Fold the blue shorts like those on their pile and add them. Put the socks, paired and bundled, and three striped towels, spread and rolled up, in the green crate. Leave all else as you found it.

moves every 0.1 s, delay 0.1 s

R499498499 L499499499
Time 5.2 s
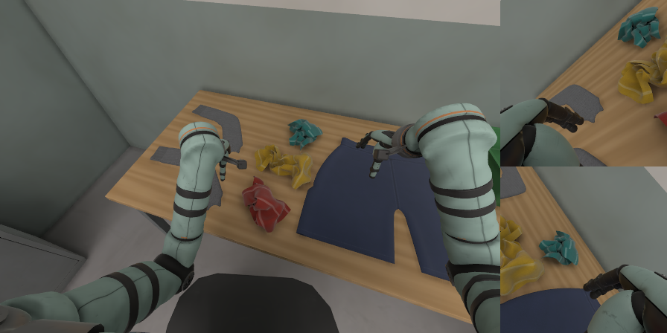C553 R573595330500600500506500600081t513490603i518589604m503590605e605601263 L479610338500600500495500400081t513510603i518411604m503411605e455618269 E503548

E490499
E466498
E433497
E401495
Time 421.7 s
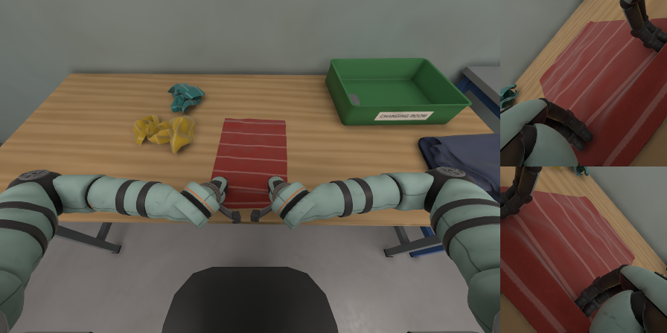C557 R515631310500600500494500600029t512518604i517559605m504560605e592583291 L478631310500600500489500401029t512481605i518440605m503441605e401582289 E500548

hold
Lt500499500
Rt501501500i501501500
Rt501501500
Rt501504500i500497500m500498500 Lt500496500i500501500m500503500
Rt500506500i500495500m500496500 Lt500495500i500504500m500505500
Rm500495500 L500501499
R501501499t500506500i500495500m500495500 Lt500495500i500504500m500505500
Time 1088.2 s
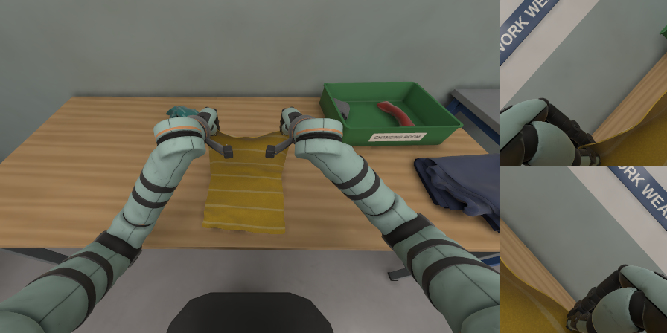C552 R522588352496591542494458590000t514537605i518543606m506540606e581599285 L474588352503590543494543410000t512465605i518457606m505461605e427607279 E500543

R499516517495500499500 L498515519495499500500
R499517518495501499500 L498517520495499501500
R499516518496501500500 L498517520495500501500
R499516518496500500500 L498516519496500500500
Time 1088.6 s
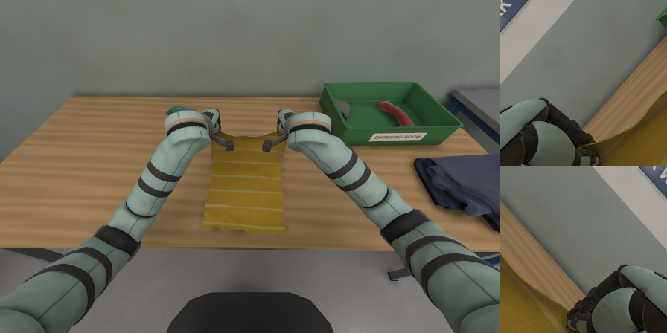C552 R521596360498593535495464593000t514537605i518543606m506540606e580597286 L474595361502593536494536407000t512465605i518457606m505461605e427605281 E500543

R500516518495500500500 L498516519496499500500
R500516518495500500500 L499517519495499500500
R500517519496500499500 L500518519495500500500
R500517519496500500500 L500517519495500500500
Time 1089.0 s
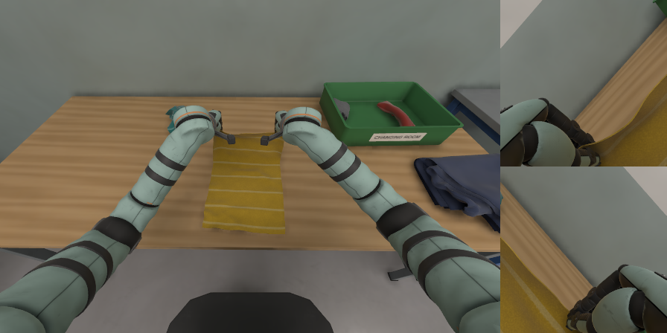C552 R521604368498596528494472596000t514537605i518543606m506540606e578595289 L473604370502596528495528404000t512465605i518457606m505461605e427603284 E500543

R499517518495500500500e493490509 L499517519495500501500
R500517518494500499500 L500517519495500501500
R500517519494500500500 L500517519495500500500
R499518519494500500500 L500517519494500500500
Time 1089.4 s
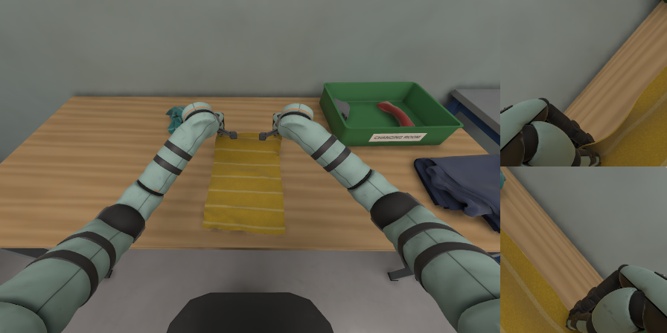C552 R521613377499598520494480598000t514537605i518543606m506540606e574592292 L473613379501598520495520402000t512465605i518457606m505461605e430598289 E500543

R500518519494500500500 L500518519494500500500
R500517519494500500500 L500518518494500500500
R500518518494500500500 L500518518494500500500
R499518518494500500500 L500518518494500500500
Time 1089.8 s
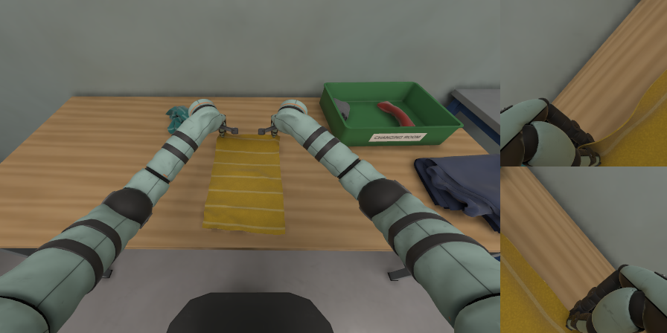C552 R521622386499600510495490599000t514537605i518543606m506540606e567587297 L473622387501599510495510401000t512465605i518457606m505461605e434592294 E500543

R500518517494500499500 L501518516494500500500
R500514512495500499500 L501514512495500501500
R500509507497500500500 L500508507496500501500
R500503502499500500500 L499502502
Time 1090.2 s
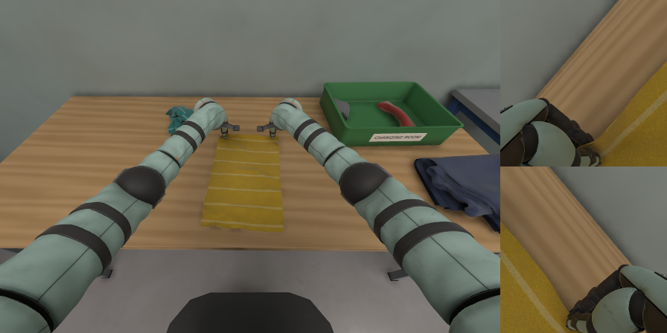C552 R521630392500600501495499600000t514537605i518543606m506540606e556579301 L473630394500600501495501400000t512465605i518457606m505461605e444581300 E500543

hold
R500497497 L500497497
hold
hold
hold
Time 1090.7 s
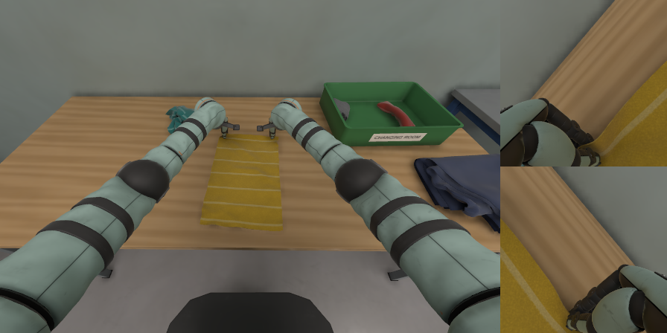C552 R521630393500600500494500600000t514537605i518543606m506540606e553577302 L473630395500600500495500400000t512465605i518457606m505461605e447577302 E500543

R501497496 L500497496
L499497495
hold
hold
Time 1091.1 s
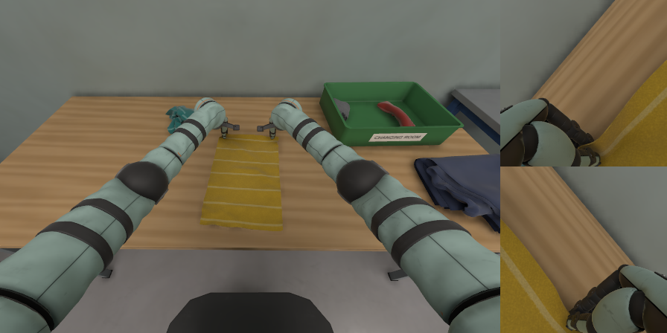C552 R521630393500600500495500600000t514537605i518543606m506540606e553578302 L473630394500600500495500400000t512465605i518457606m505461605e446578301 E500543

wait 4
Rt501520490i499485493m499493495 Lt503478490i498516493m499505497
Rt499505496i500498498m498504498 Lt501494496i499502498m499494499
Rt498486500i501513501m498516500 Lt501512500i500486501m499480502
R500498497t498479500i501518500m498520499 Lt501519500i500482500m499477501
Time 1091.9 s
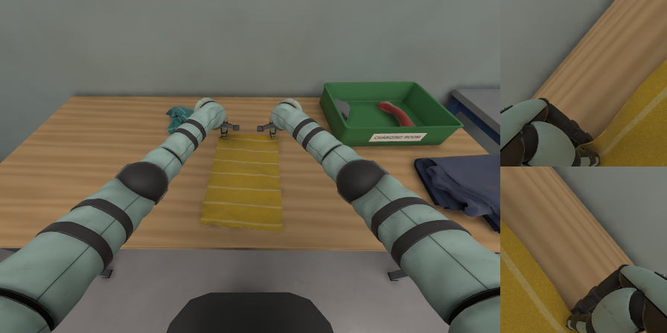C552 R521630393500600500495500600000t515537604i517544606m506543605e553578302 L473630394500600500495500400000t512465604i518455606m504459604e446578301 E500543

Rt498477500i500520499m498519499 Lt501521500i500481498m499478501
Rt499487500i500511499m499510500 Lt500513500i500489498
Rt500495500i500504499 Lt500505500i500496499m500497500
hold
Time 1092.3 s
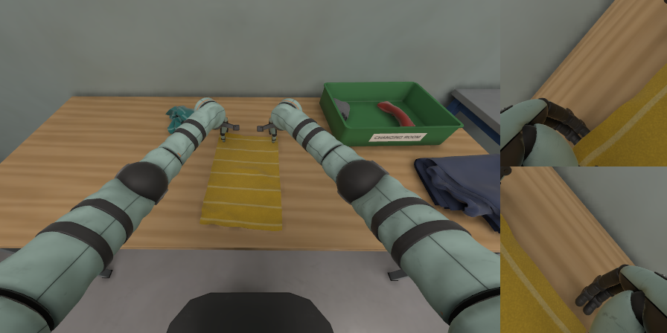C552 R521630393500600500494500600036t512515604i518563605m503563605e554578302 L473630394500600500495500400035t513484604i518436605m503436605e446578301 E500543

Rt500501500i500499500 Li500501501
Lm500501500
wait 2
R500497498 L500497498
R500495498499500500500 L500495499
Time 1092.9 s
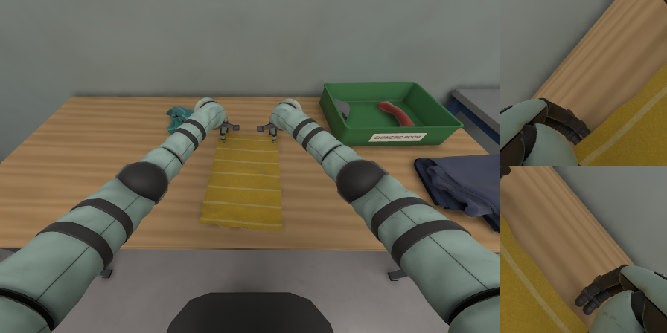C552 R521630393500600500494500600035t513516604i518562605m503563605e554578302 L473630394500600500495500400035t513484605i518437606m503437605e446578301 E500543

R500493498 L500493498500500499500
R500492498 L500492497
R500492497 L500492497
R501492496 L500492497
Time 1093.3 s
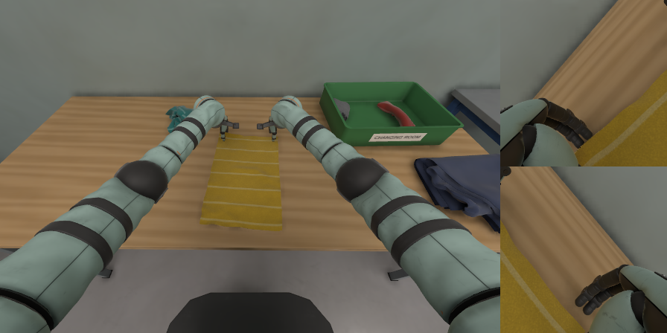C552 R521628393500600499494501600035t513516604i518562605m503563605e553577302 L473629394501600500495500400035t513484605i518437606m503437605e445578301 E500543

R501493496 L499492496
R500493496 L499492495
R500492495 L500493494
R500493494 L500493494
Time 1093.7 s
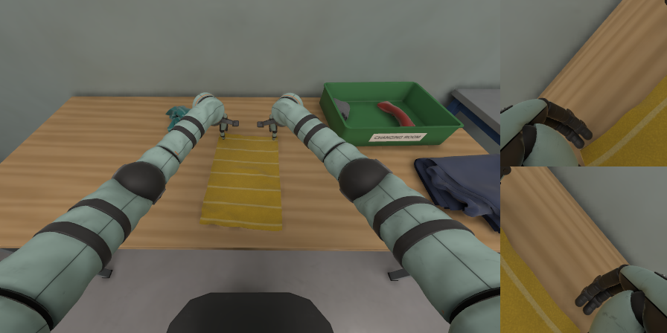C552 R521626392500600500495500600035t513516604i518562605m503563605e555577302 L473626394500600500495500400035t513484605i518437606m503437605e444579301 E500543

R500494494 L499494494
R501494494 L499495493
R501495494 L500495494
hold
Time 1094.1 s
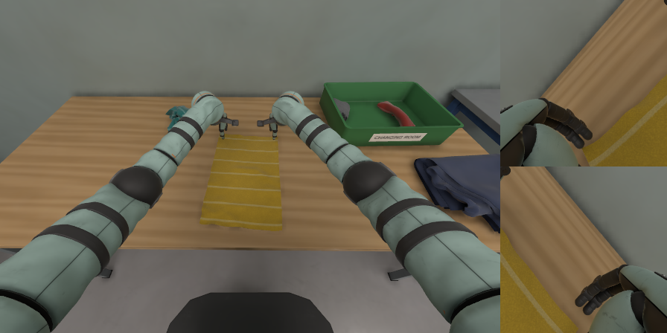C552 R521624391500600500494500600035t513516604i518562605m503563605e557579301 L473624392500600500495500400035t513484605i518437606m503437605e442582300 E500543

hold
hold
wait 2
R499498499 L501498499
hold
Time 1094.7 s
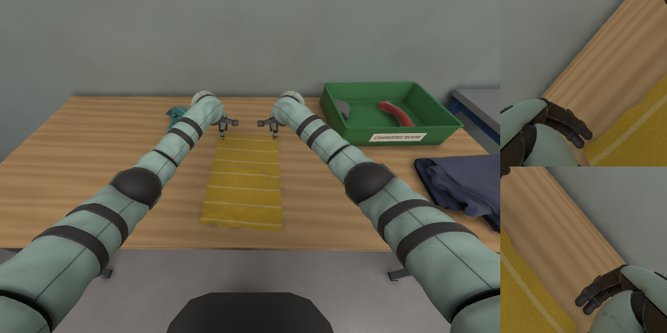C552 R521624390500600499495501600035t513516604i518562605m503563605e558579301 L473624392501600500495500400035t513484605i518437606m503437605e441582300 E500543

hold
hold
R501505496500503500500 L499505499500501500500
R501511494500505500500 L498511500500502501500
R500513494501505500500 L498513500501503501500
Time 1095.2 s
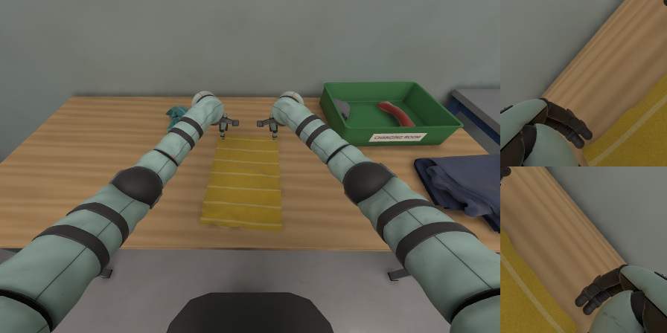C552 R521625390500600499496501600035t513516604i518562605m503563605e557579301 L473625392501600500494500400035t513484605i518437606m503437605e442581300 E500543

R501512495501505500500 L498511500
R501507496 L499506499500501500500
R500501497500501500500
hold
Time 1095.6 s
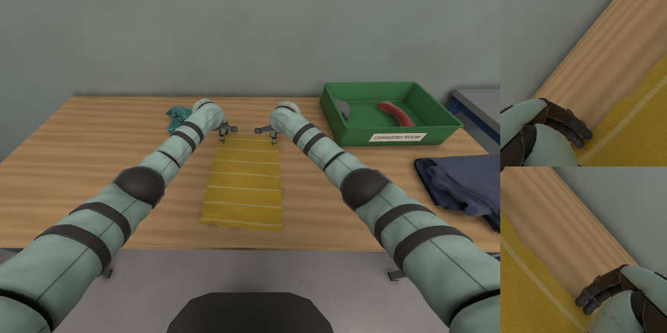C552 R521630389500600500503500600035t513516604i518562605m503563605e557582300 L472630393500600500491500400035t513484605i518437606m503437605e443581300 E500543

R500498498
hold
hold
R500500498 L499500498
R500503498 L499502497
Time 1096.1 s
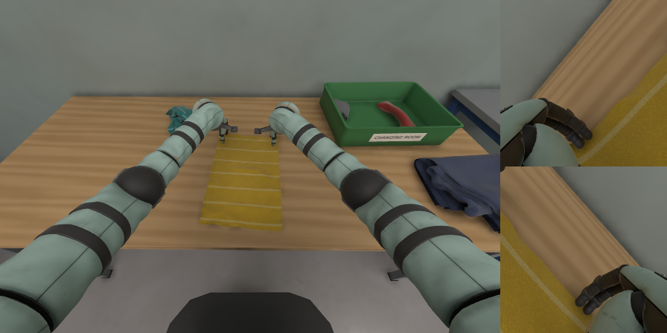C552 R521631389500600500503500600035t513516604i518562605m503563605e557582300 L472631393500600500491500400035t513484605i518437606m503437605e444581300 E500543

R500506498 L500503497
R500505498 L500502498
L500500498
hold
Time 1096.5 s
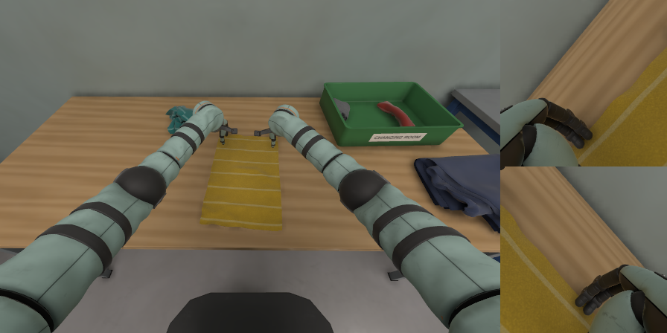C552 R521633389500600500503500600034t512516604i518562605m503563605e556583300 L472632393500600500491500400035t513484605i518437606m503437605e444581300 E500543

L500500497
R500501498m500499500
Rt500500501
L500500498500500499500
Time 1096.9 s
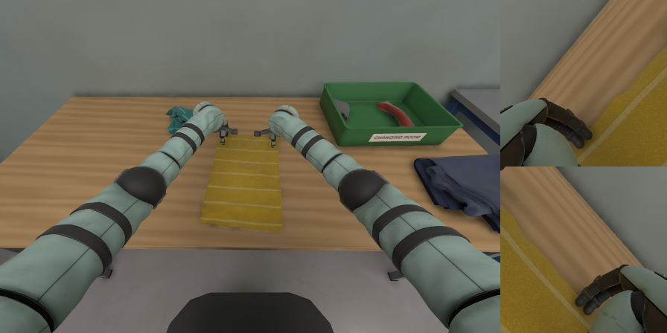C552 R521633389500600501503499600034t512516604i518562605m503563605e556583300 L472633393500600500491500400035t513484605i518437606m503437605e444581301 E500543

Li500501499
Rt501500500m501500500 L500501498500500500500
Lt500499500
hold
R501501499t501499500
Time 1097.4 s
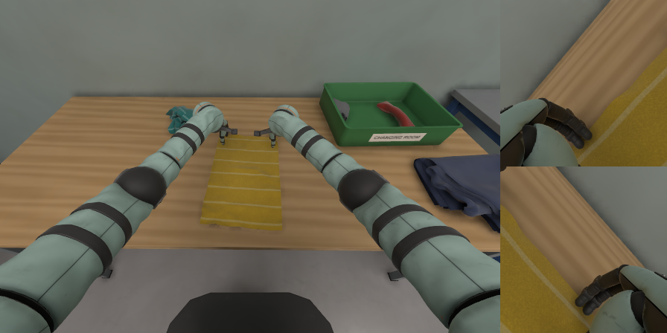C552 R521633389500600500503500600033t512517605i518562605m504562605e556583300 L472633393500600500491501400034t513484605i518438605m503437605e444581301 E500543

Rt501505500i500496500m500495500 Lt500495500i500504501m500505500
L499500498
Ri500495500 Lt500495500m500505500
Rt500505500i500495500m499495500 Lt500495500i500506500m500505500
Rt500505500i500495500m499495500 Lt500495500i500506500m500505500
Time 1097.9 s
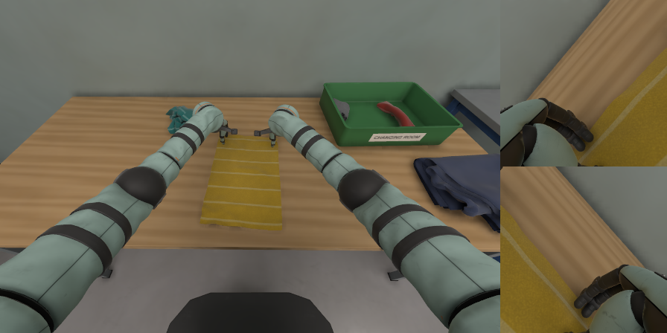C552 R521633389500600500503500600027t513519605i518559605m504558605e556583300 L472633393500600500491500400027t513481605i518441606m503442605e444581301 E500543

Rt500505500i500495500 Lt500495500i500507500m500505500
Rt500505500i500495500m500495500 Lt500495500i500507500m500505500
Rt500506500i500495500m500495500 L500501499t500495500i500507500m500505500
Rt500506500i500495500m500495500 Lt500494500i500507500m500505500
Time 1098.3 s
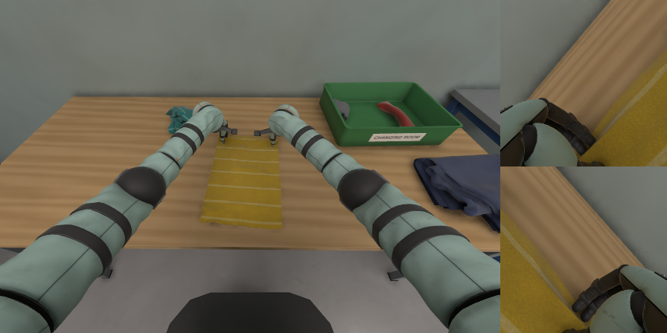C552 R521633389500600500503500600018t512522605i518553605m503553605e556583300 L472633393500600501491501400017t513476605i518447606m503447605e444581301 E500543

Rt500507500i500495500m500495500 Lt500494500i500507500m500505500
Rt500507499i500495500m500495500 Lt500494500i500508499m500505500
Rt500507499i500495500m500495500 Lt500493500i500508498m500505500
R501501499t501507499i500494500m500495500 Lt500493500i500507498m500505500
